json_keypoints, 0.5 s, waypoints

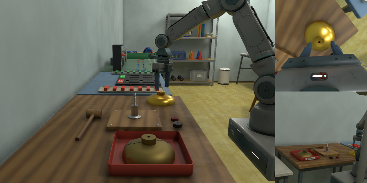R 449 -317 86, 1 -1 -100, -71 -70 0, 65. Camera 572 872 338, 0 -97 -23, -100 0 0
{"arm": {"points": [448.0, -316.4, 206.4, 479.6, -287.4, 86.5, 419.1, -347.4, 86.3]}}

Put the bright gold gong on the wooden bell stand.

{"arm": {"points": [448.1, -316.2, 201.9, 479.7, -287.2, 82.0, 419.2, -347.3, 81.9]}}
